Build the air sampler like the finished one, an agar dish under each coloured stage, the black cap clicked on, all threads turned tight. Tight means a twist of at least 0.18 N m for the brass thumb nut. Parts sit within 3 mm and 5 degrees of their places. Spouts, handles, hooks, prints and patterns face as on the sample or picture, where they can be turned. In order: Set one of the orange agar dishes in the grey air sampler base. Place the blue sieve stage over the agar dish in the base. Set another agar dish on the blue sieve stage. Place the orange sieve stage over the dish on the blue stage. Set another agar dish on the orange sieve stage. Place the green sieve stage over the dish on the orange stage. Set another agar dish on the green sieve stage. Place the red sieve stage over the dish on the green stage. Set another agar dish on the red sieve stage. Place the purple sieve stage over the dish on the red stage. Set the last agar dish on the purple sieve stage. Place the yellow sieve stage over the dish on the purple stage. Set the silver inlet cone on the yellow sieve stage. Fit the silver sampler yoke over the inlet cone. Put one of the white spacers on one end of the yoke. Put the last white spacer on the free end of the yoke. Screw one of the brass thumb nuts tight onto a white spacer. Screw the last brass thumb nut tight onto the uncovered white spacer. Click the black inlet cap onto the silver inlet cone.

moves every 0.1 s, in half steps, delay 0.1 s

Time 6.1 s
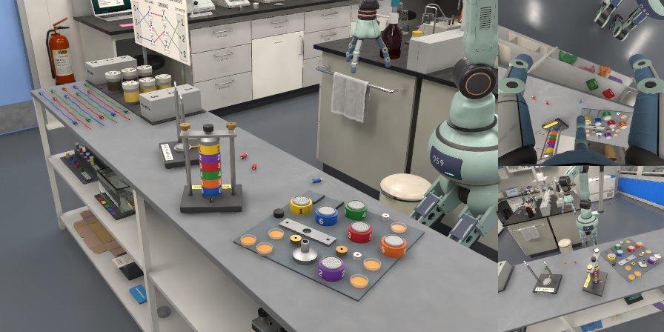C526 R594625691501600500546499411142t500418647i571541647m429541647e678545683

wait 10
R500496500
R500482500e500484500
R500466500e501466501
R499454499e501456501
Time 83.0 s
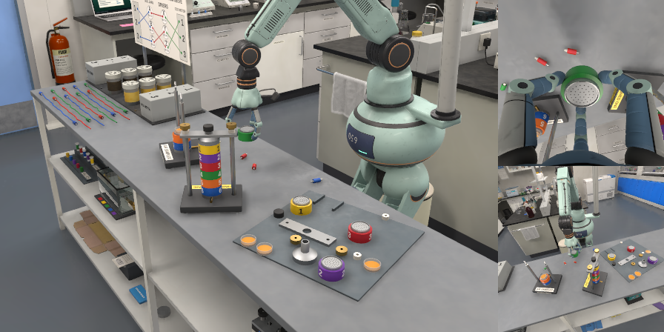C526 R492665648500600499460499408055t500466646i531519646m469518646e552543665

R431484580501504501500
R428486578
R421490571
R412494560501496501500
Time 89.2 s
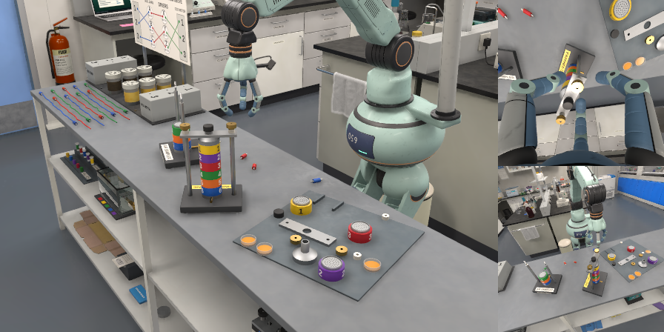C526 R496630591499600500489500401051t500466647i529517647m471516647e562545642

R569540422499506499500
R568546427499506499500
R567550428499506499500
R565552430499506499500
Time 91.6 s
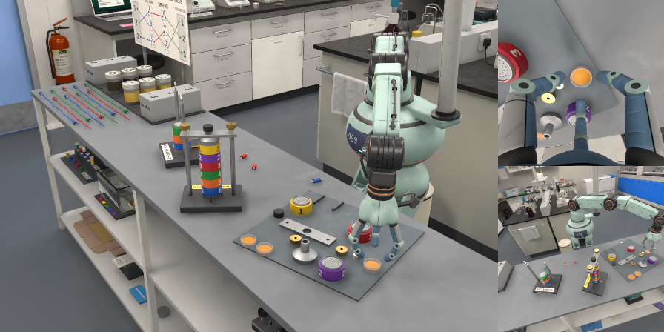C526 R570687511500600500476500403052t500466647i530517647m471517647e589604593

hold
R499518499
R497536500
R497538500
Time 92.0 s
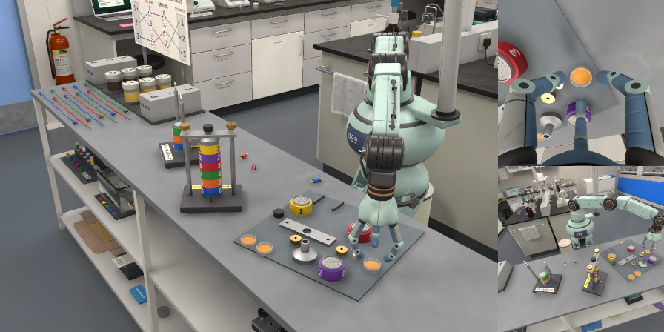C526 R569688511500600500476500403052t500466647i530517647m471517647e589605593

R499526499t500505500i496498500m505498500
R500516500
R500510500t500505500i496497500m505498500
Rt500505500i496497500m504497500
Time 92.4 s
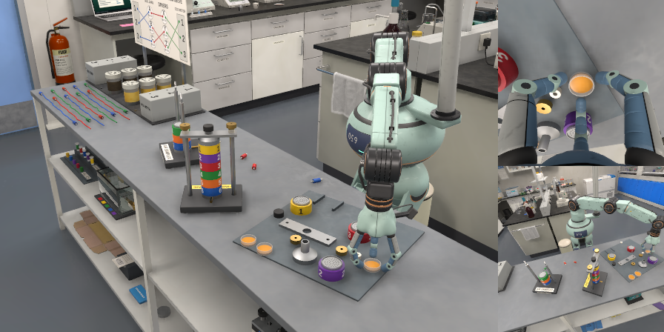C526 R569695511500600500476500403044t500470647i527515647m475515647e589611593

Rt500505500i496498500m504497500
Rt500505500i495498500m504497500
Rt500501499i498499499m502499499
Rt500504498i494496497m506497497
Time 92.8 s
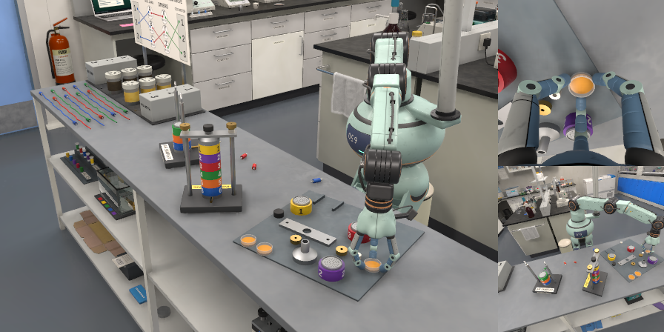C526 R569695511500600500476500403037t500474647i524514647m477513647e589611593

Rt500507497i491494496m510494496
Rt500509497i489493496m512493495
Ri489494496
R499498501
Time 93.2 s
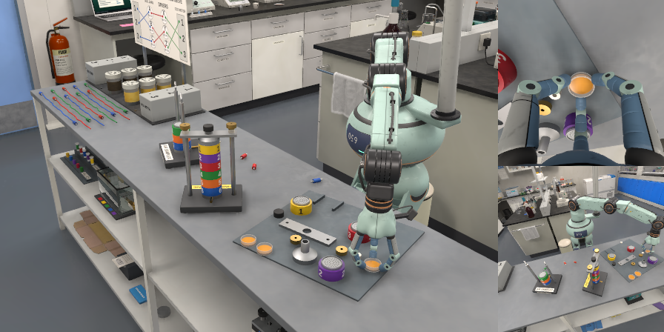C526 R569695511500600500476500403035t500475646i523513646m478512646e589611593

R496484507
R491468513
R477456533
R464448557
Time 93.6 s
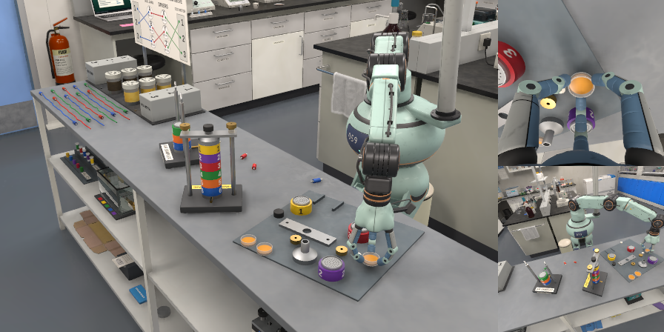C526 R567689515500600500476500403035t500475646i523513646m478512646e587599594

R453446574500502500500
R447452584
R444460590
R444466590
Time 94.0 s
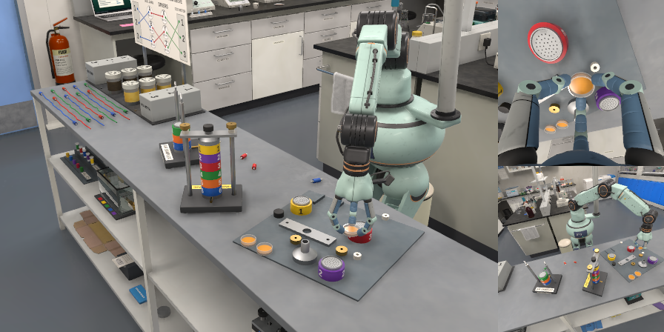C526 R555679532500600499475499403035t500475646i523513646m478512646e580574604

R443472591503502500500
R441478593503504500500
R441484593501506501500
R443488594
